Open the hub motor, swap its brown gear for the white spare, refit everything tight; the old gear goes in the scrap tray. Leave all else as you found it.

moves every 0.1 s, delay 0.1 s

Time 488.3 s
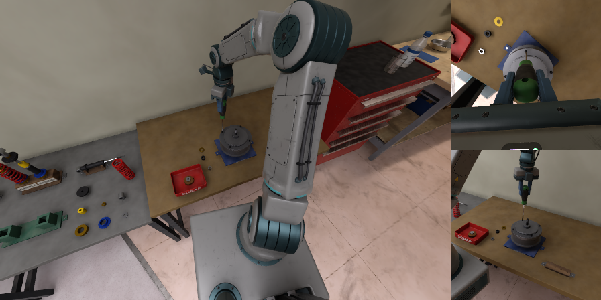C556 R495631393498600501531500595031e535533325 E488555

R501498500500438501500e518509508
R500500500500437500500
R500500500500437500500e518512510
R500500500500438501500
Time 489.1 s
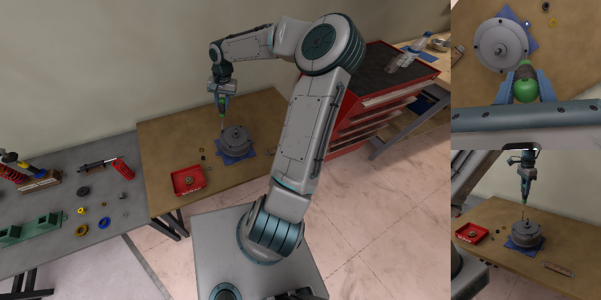C556 R495630394500600498401500511031e549541332 E488555

R501500500500437501500e518516510
R501500500501437500500
R500500500501438500500e517518510
R500500500500438500500
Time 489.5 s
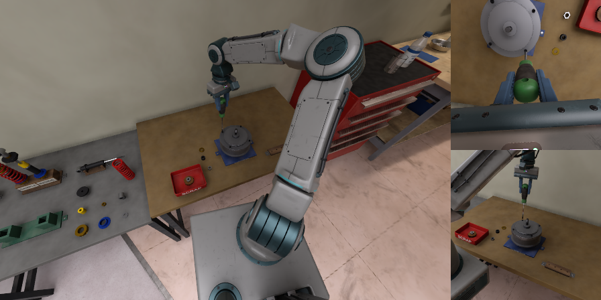C556 R496630394502600499430500429031e556548336 E488555

R501500500500438500500e516520510
R501500500501437501500
R500500500501437501500e515520508
R500500500500438500500
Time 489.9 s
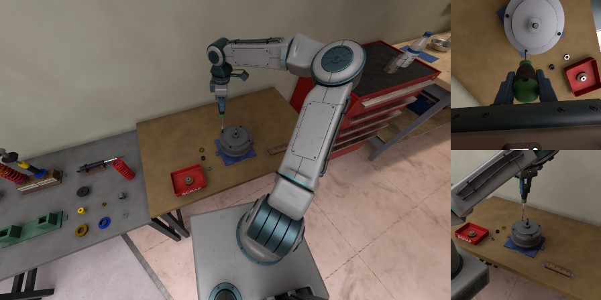C556 R496630394502600500511500401031e563556340 E488555

R500500500500438500500e512522509
R500501500501438501500
R500503500501441501500e511522508
R500505500500462500500
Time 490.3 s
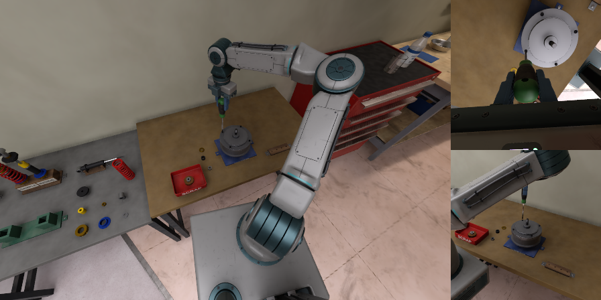C556 R496630394501600502584500446031e568565344 E488555

R499507500500489500500
R500505500500522500500
R500503499500548500500e493485495
R499502500499561499500
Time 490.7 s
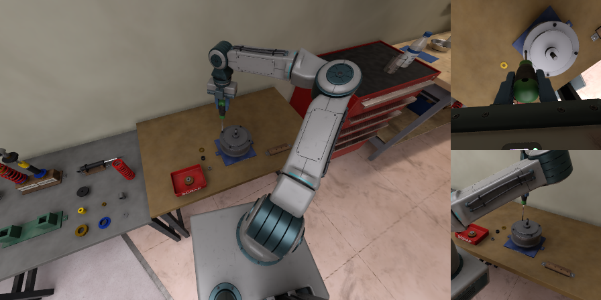C556 R496632394501600502594500465031e569567345 E488555

R499502500499563499500e488481493
R499502500500563499500
R500502499500563500500e488481492
R500502500500564500500
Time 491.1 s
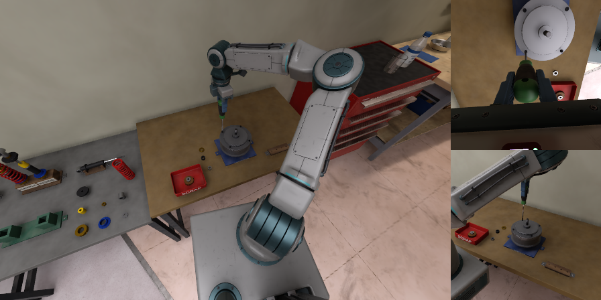C556 R496632394502600501534500406031e564559342 E488555

R499502500499563500500e486482493
R499502500499563499500
R499502500500563499500e484483492
R499502500500564500500
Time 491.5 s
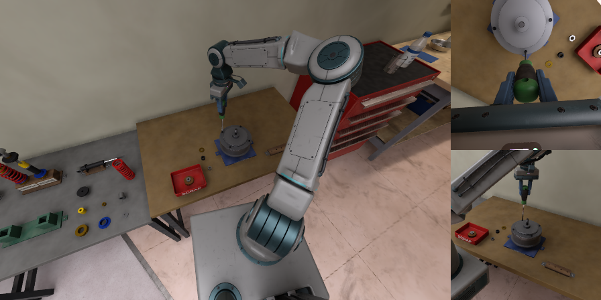C556 R496632394502600499448500415031e558551339 E488555

R499502500500563500500
R499502501499563500500e483484491
R499502501499563499500
R499502500500563500500e483487491
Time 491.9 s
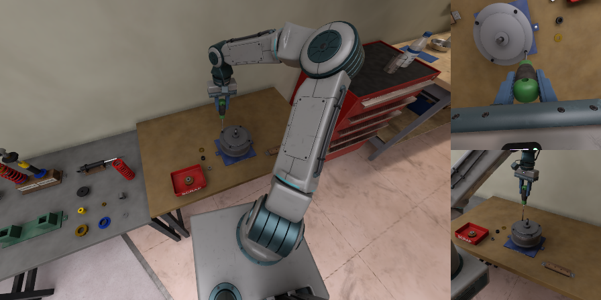C556 R495632394500600498401500488031e552544335 E488555

R500502500500563500500
R500502500500563500500
R499502500499563499500e481488491
R499502500500563499500
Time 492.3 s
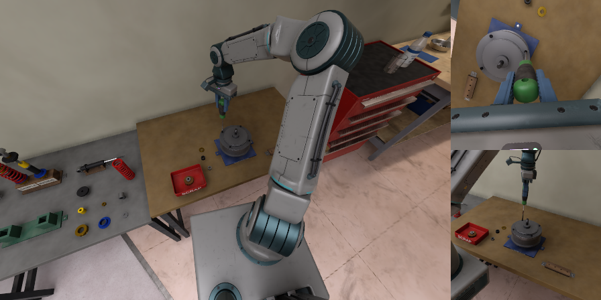C556 R495632394498600498428500570031e544538330 E488555

R500502500500563500500
R500502500500563500500e483492492
R499502500499559500500
R500502500500538500500
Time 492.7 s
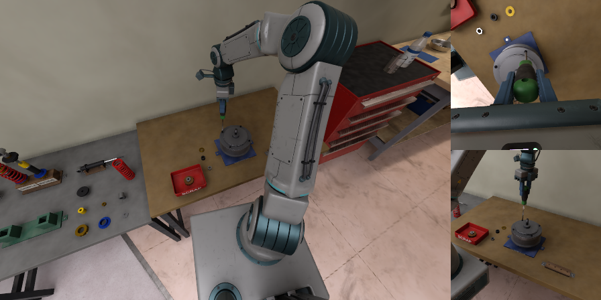C556 R495632394498600500510500600031e537534327 E488555

R500502500500516500500
hold
hold
R500496500500475500500
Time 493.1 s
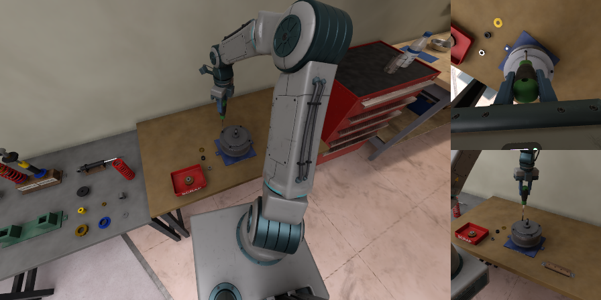C556 R495632394498600501543500590031e534533325 E488555

R499492500500450500500e516504504
R500493500500438501500e520507507
R501498500500438501500e520509509
R500500500501437500500
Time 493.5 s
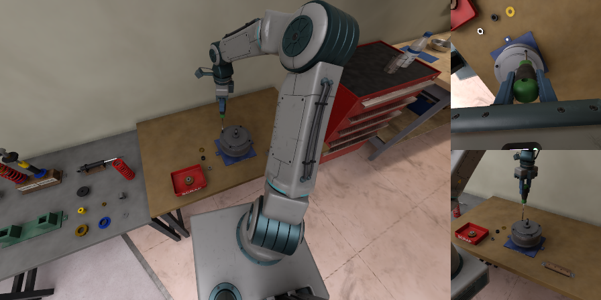C556 R495630394498600500488500599031e539535327 E488555

R499500500501437500500e518512510
R500500500500438500500
R501500500500438500500
R500500500500438500500e518514511
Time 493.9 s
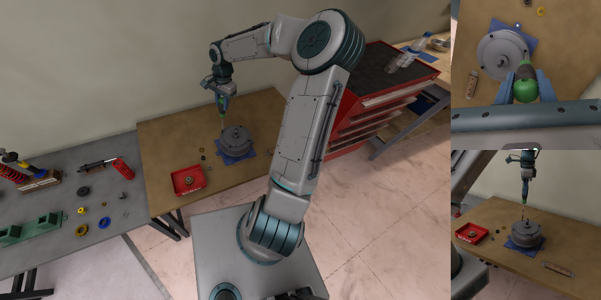C556 R495630394499600498415500553031e546539331 E488555

R500500499500437501500
R501500500500438501500
R501500500501438500500e517517510
R500500500501437500500
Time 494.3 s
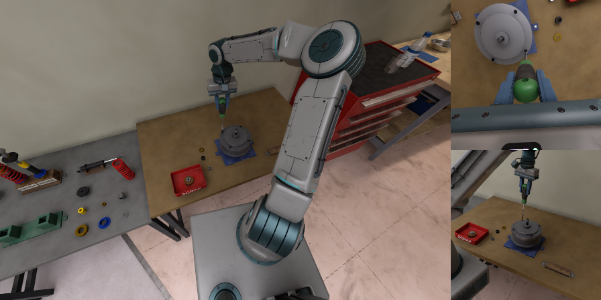C556 R495630393500600498406500467031e553545335 E488555

R501500500500437500500
R501500500500438500500e516518509
R500500500501438501500
R500500500501438501500e516521509
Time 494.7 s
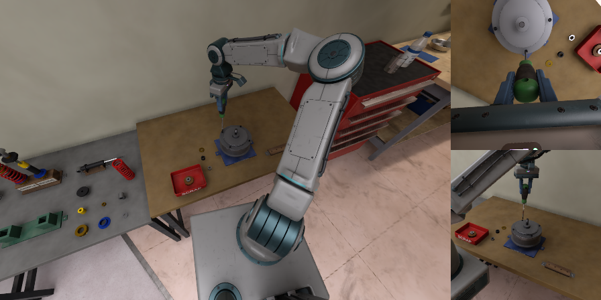C556 R496630394503600499467500406031e560552339 E488555

R501500500500438500500
R500500500500437500500
R500500501501437501500e513521508
R500501500501437501500
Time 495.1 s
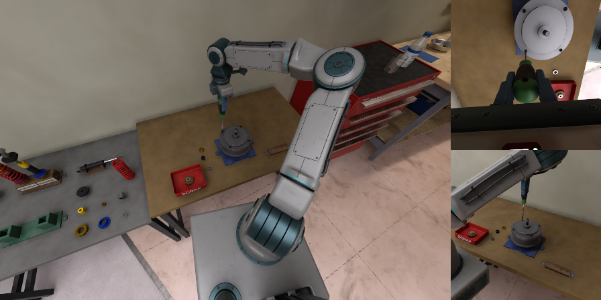C556 R496630394502600501553499415031e566560342 E488555

R500503500501442500500e511523508
R499505500500463500500
R500507500500489500500
R500504500500522500500
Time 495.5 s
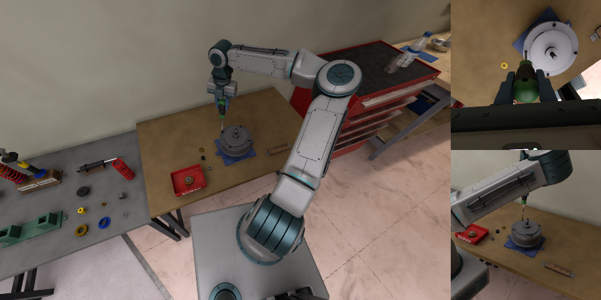C556 R496631394501600502597500475031e570569345 E488555

R500503499500548500500
R499502500499560499500e490480494
R499502500499563499500
R499502500499563499500e488481493
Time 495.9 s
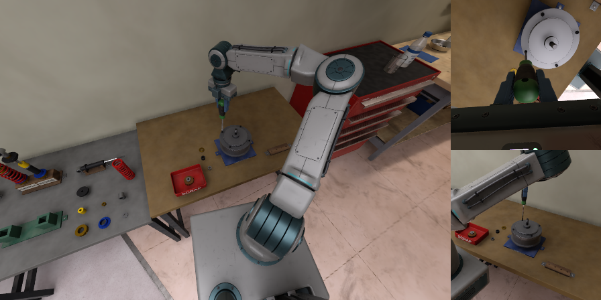C556 R496632394501600502571500429031e567564344 E488555

R500502499500563500500
R499502499500563500500e487482492
R499502500499563500500
R499502501499563499500e484483493
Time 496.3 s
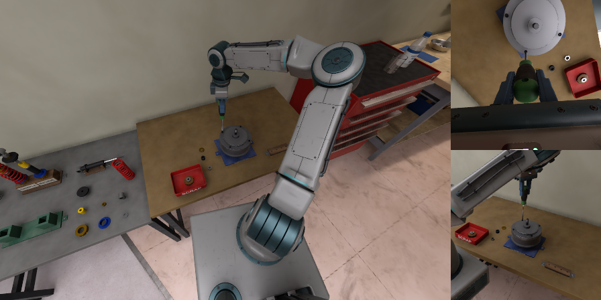C556 R496632394502600500489500401031e562555341 E488555

R499502500499563500500
R499502500500563499500e484483491
R499502500500563499500
R499502500499563500500
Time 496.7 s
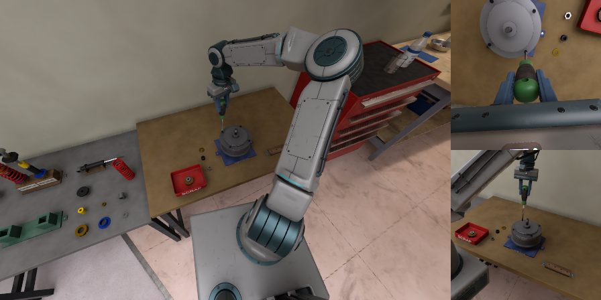C556 R495632394501600498416500446031e556548337 E488555

R500502500500563500500e484485491
R499502500500563500500
R499502501499563500500
R499502501499563500500e481487491
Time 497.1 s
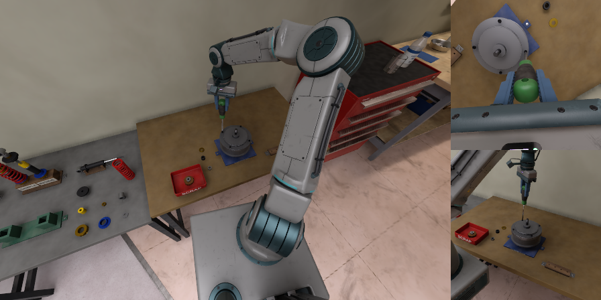C556 R495632394499600498405500532031e549542333 E488555

R499502500500563499500
R500502500500563500500e483489491
R500502500500563500500
R500502500499563500500
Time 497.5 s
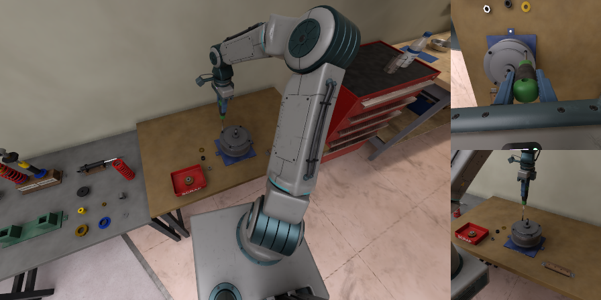C556 R495632394498600499466500594031e541536329 E488555

R499502500499559500500e483493493
R499502500500538500500
R500502500500515500500
R500502500
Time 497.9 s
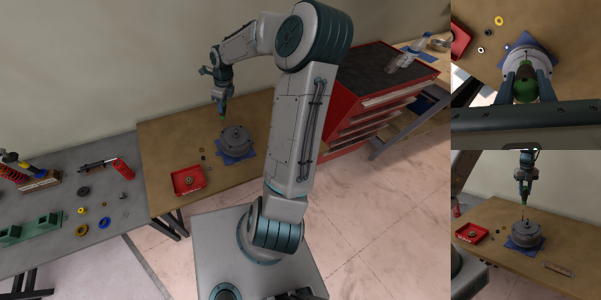C556 R495632394498600501541500591031e535533326 E488555

hold
R499501500500495500500
R499496500500475500500
R500492500500452501500e515504503
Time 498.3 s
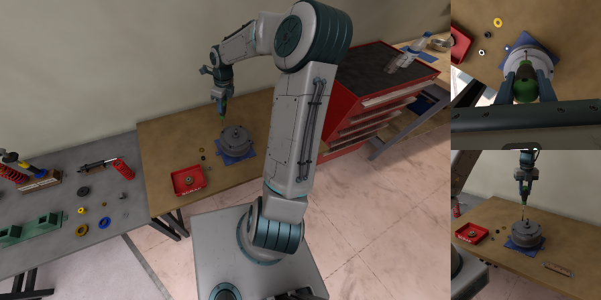C556 R495632394498600501541500591031e534533326 E488555

R500493500500440501500e520507506
R501498500500438501500e520510509
R500501500501437500500
R500501500501437500500e518512510
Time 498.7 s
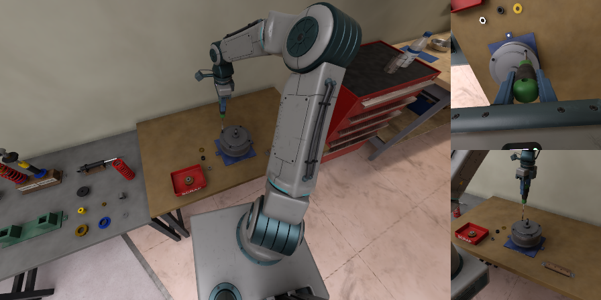C556 R495630394498600499467500594031e541536328 E488555

R500499499500438500500
R500499500500438500500e519514511
R500500500500438500500
R500500499500438501500
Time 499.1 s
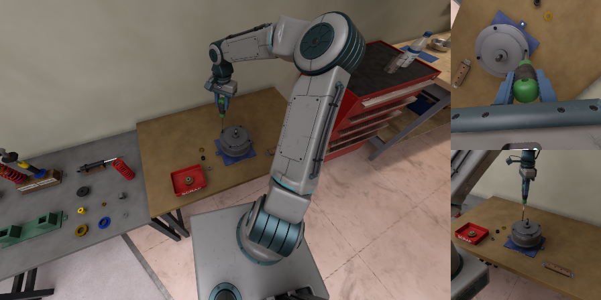C556 R495630394500600498405500533031e548541332 E488555

R500500500500437501500e518517510
R501500500501437500500
R501500500501438500500e517518510
R500500499500438500500
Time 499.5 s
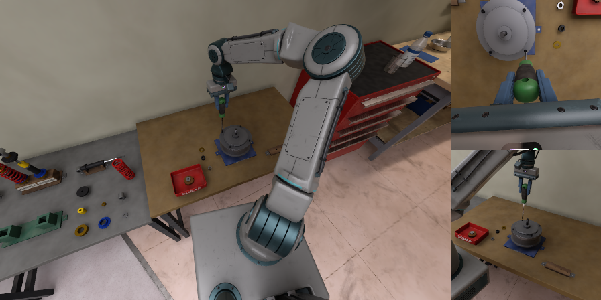C556 R495630394501600498416500446031e555547336 E488555

R501500500500438500500e516520511
R501500501501437501500
R500500500501437501500
R500500500500438500500e513520509
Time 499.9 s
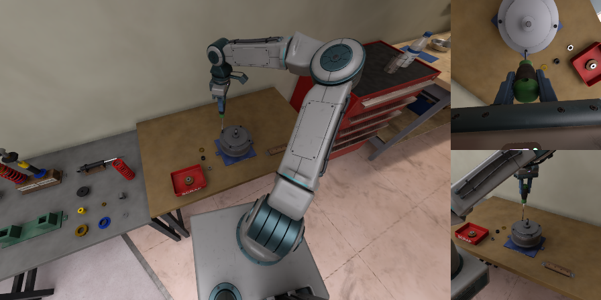C556 R496630394502600500489500401031e562555340 E488555

R500500500500438500500
R501501501501438501500e513522508
R501501500501437501500
R500503500501441500500e510523508
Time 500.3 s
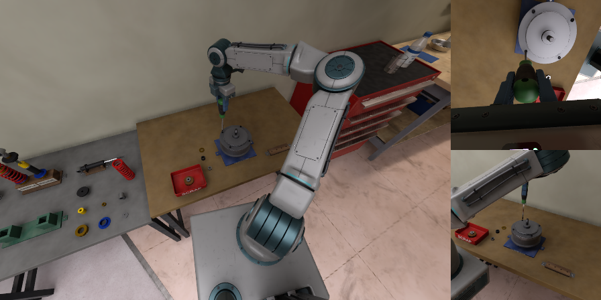C556 R496630394502600501570500429031e567563343 E488555

R499505501500462500500
R500507500500489500500
R500504499500522500500
R500503499500548500500e493484495
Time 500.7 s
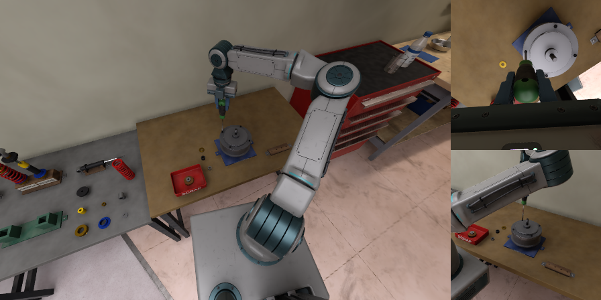C556 R496632394501600502597500476031e570570346 E488555

R499502500499561499500
R499502500499563499500e488481494
R499502500500563499500
R500502500500563500500e488481492
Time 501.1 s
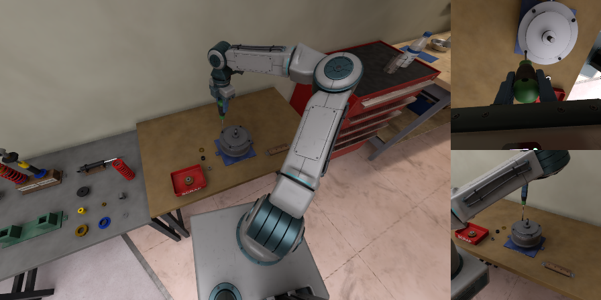C556 R496632394502600501554500416031e566562343 E488555

R500502500500564500500
R499502500499563500500e486481492
R499502500499563499500e485483493
R499502500499563499500
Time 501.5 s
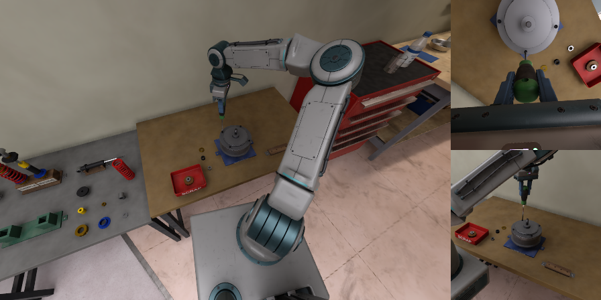C556 R496632394502600499468500405031e561554340 E488555

R499502500500563499500e484483491
R499502500500563499500
R499502500500563500500
R500502501500563500500e484484491
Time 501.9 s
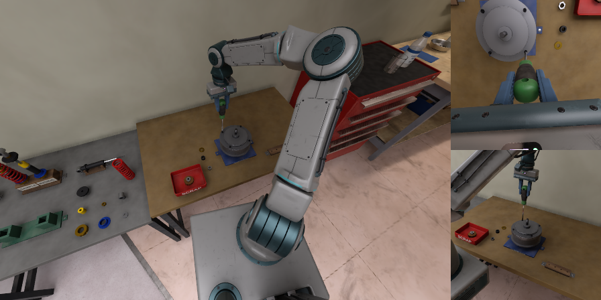C556 R495632394501600498406500466031e554547336 E488555

R499502501500563500500
R499502501499563500500
R499502500500563499500e482487490
R499502500500563499500
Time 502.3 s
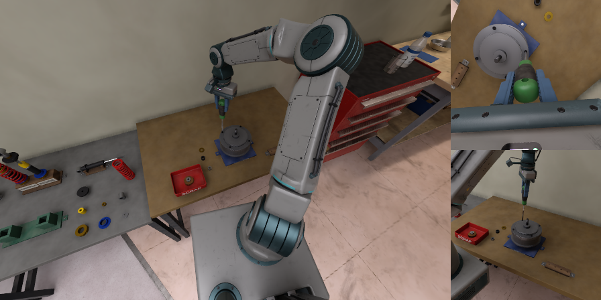C556 R495632394499600498415500552031e547541332 E488555

R500502500500563500500
R501502500500563500500e482490491
R500502500500563500500
R500502500499559500500
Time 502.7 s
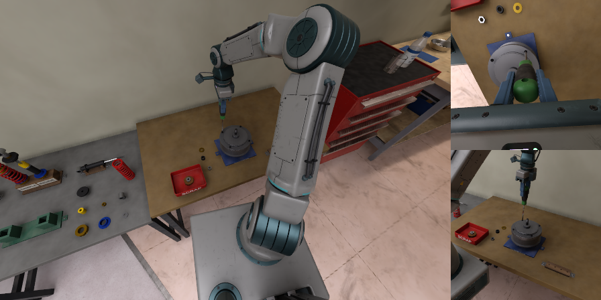C556 R495632394498600500487500599031e540536328 E488555

R500502500500539500500
hold
R500502500500503500500
hold
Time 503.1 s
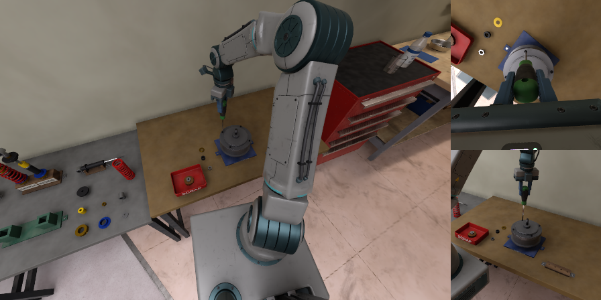C556 R495632394498600501542500591031e534533326 E488555

R500501500500496500500
R499496500500476500500e509503502
R499492500500455500500e516505504
R500493500500444501500
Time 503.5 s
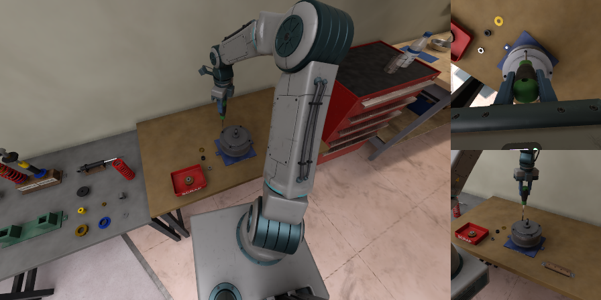C556 R495632394498600501531500595031e536534326 E488555

R501498500500442501500
R500500500500442500500e517510510
R500501500500442500500
R500500500500441501500
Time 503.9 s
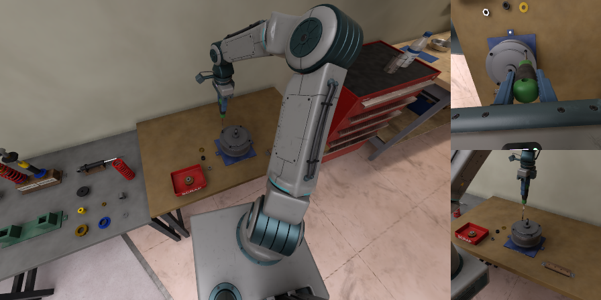C556 R495630394498600499452500588031e543537329 E488555

R500500500500441501500e517513510
R500500499501442500500
R500500500501442500500e517514510
R500499499500442500500
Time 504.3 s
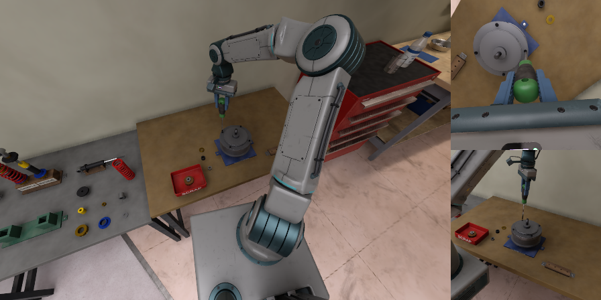C556 R495631393499600498403500523031e549542332 E488555

R500500500500442500500e517517510
R501500500500441501500
R501500500500441501500
R501501500501442501500e515517509
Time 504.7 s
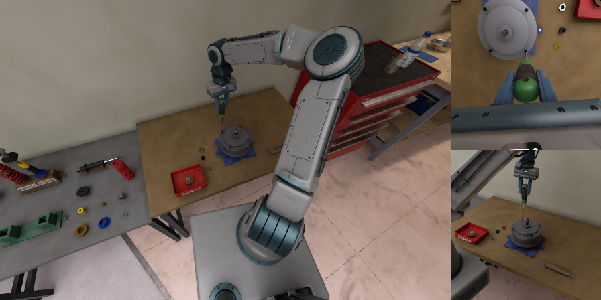C556 R496630393501600498418500443031e556548337 E488555

R500504500501446500500
R500505500501465500500
R500506500500490500500
R499504499500521500500e497497499
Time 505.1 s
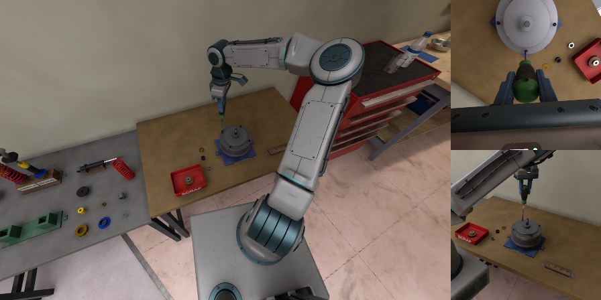C556 R496632394502600500475500403031e561554340 E488555

R499503500500545500500e491489495
R499502500500557500500
R499502500500560500500e485483491
R499502500499560499500
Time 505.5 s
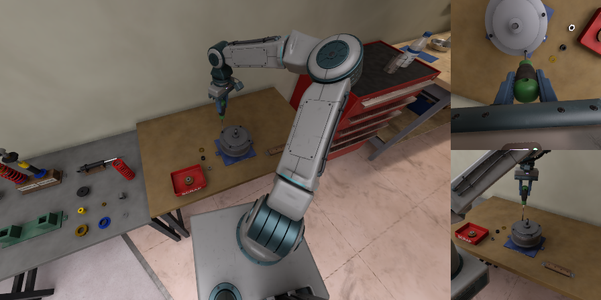C556 R495632394501600498432500427031e558551338 E488555

R499502501499560500500
R499502500500560500500e484485491
R499502500500560499500
R500502500500560500500
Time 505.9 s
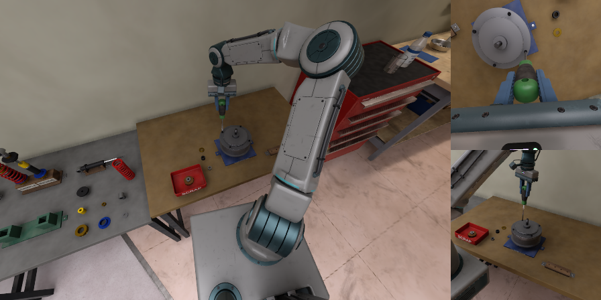C556 R495632394500600498400500503031e551544335 E488555

R500502501499560500500e484488491
R500502500500560500500
R500502500499560500500e483489492
R500502500500560500500
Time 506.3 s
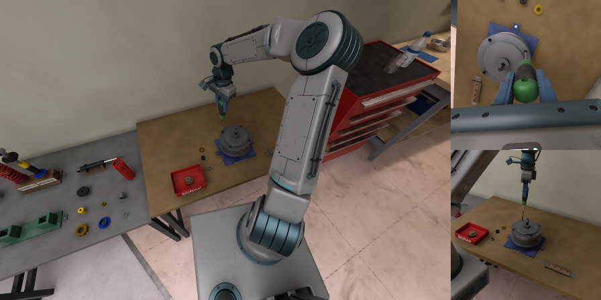C556 R495632394498600499436500576031e544539331 E488555

R499502500499560499500e483491493
R499502500499560500500
R500502500500556500500
R500502500500536500500
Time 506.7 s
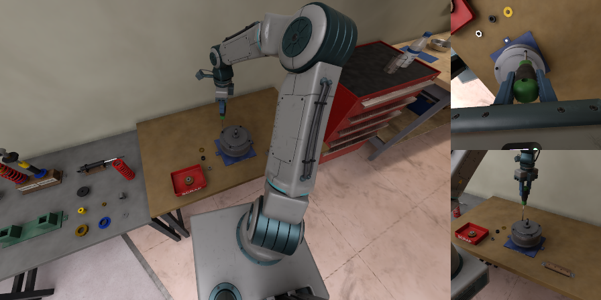C556 R495633394498600500515500599031e537535327 E488555

R500502500500515500500
hold
R500502500
R500501500500496500500
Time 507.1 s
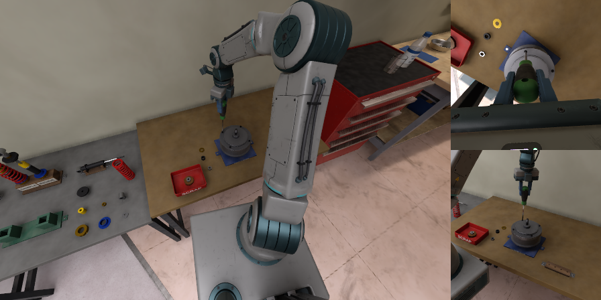C556 R495633394498600501546500589031e534533325 E488555

R499496500500477500500e509503502
R500492500500456500500e516505504
R500493500500444501500
R500498500500442501500
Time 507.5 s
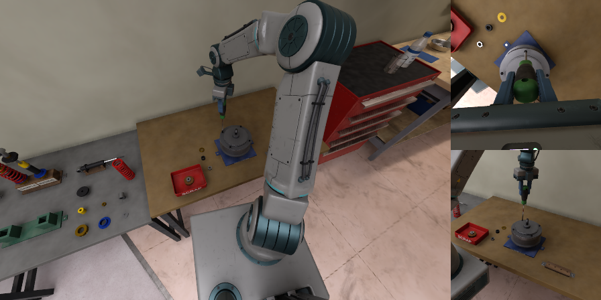C556 R495631393499600501516500599031e537534326 E488555

R499500501500442500500e517510509
R500500500500441500500
R500500500500441501500
R500500499500442501500e518512510
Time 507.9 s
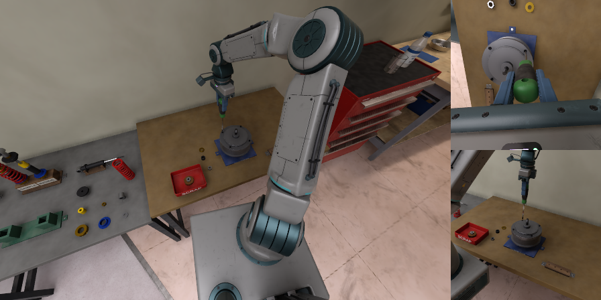C556 R495630394499600499437500578031e544538330 E488555

R500500499500442500500
R501500500501442500500e517514510
R500500500501442500500
R500500499500442501500e517516509
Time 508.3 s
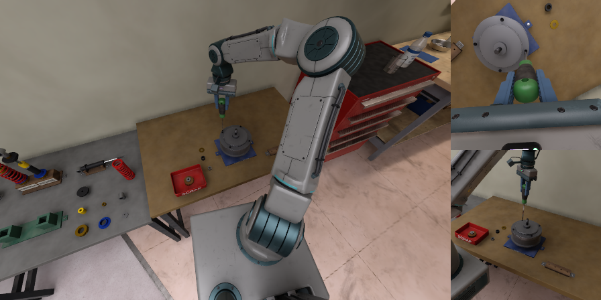C556 R495631394500600498400500506031e551543334 E488555

R500500499500441500500
R501500500500441500500e516518510
R500501500501441500500
R501503500500446501500
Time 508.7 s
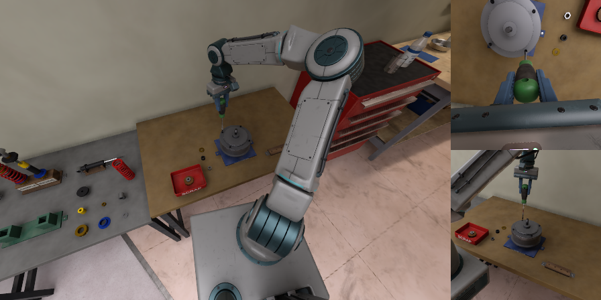C556 R495630393502600498429500429031e557549337 E488555

R501505500500465500500e510513507
R500506500500490500500e504507504
R499505500500520500500e496496499
R500503500500543500500e490488494
